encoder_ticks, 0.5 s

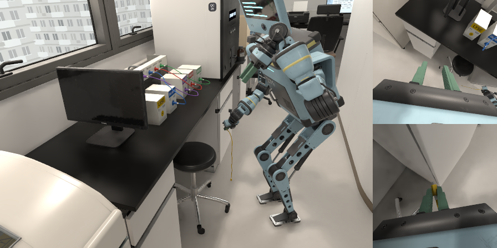R joints 6 29 -21 100 -21 -77 113, 264 -418 508, 17 -59 -79, -97 -26 -2, 13. L joints 106 66 -23 123 89 -111 38, 441 357 1166, 60 -11 -79, -17 -98 1, 38. Torso joints 370. Base. Camera 835 1353 1504, -13 -88 -45, -98 17 -6
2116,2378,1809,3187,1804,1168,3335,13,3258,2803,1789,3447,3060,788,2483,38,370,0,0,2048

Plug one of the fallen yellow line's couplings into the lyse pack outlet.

2116,2378,1809,3188,1805,1167,3334,0,3259,2802,1788,3446,3060,787,2484,38,370,0,0,2048
